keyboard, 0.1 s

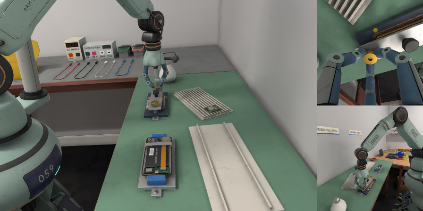R -38 373 926, 0 100 1, -83 0 -56, 21, tips 0 -18 146, 16 9 146, -16 10 146. Base. Camera 430, -4 45 89, 100 8 0

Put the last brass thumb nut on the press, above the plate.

> f1 e11 x15
